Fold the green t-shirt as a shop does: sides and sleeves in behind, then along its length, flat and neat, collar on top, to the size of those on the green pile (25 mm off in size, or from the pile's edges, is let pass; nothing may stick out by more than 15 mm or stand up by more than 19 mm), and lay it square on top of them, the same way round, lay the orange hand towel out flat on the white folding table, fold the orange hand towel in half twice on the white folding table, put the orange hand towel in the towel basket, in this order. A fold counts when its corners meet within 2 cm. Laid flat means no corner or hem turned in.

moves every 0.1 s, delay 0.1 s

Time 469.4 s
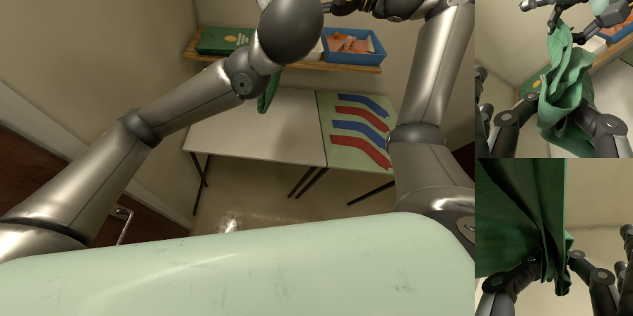C559 R547536408422506562494400503001t500489646i523578645m500507648r477578645e605580308 L528536366521523595571563469001t500513645i523422645m500493648r477422645e442574313 E494559

R498498497
hold
hold
hold
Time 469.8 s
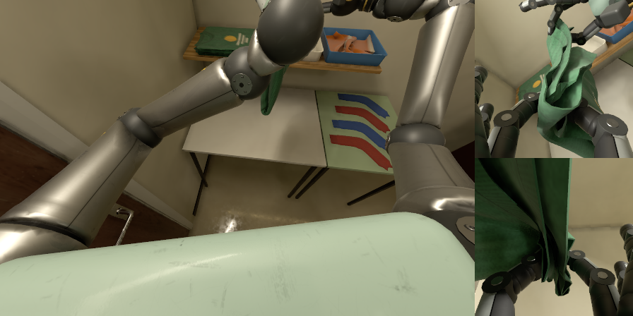C559 R547536407422506562494400503001t500489646i523578645m500507648r477578645e605581308 L527536365521523595571563469001t500513645i523422645m500493648r477422645e442574313 E494559

hold
hold
L498499498
hold
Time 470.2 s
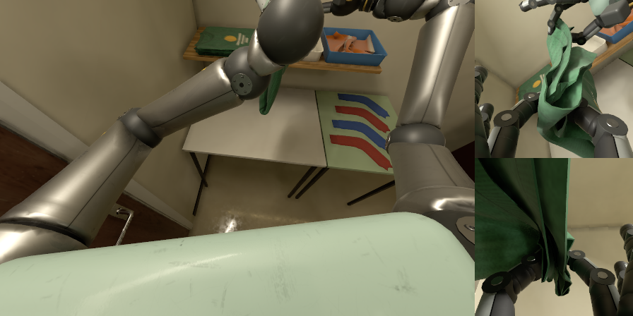C559 R547536407422506562494400503001t500489646i523578645m500507648r477578645e605581308 L527536366521523595571563469001t500513645i523422645m500493648r477422645e442574313 E494559

hold
hold
hold
hold
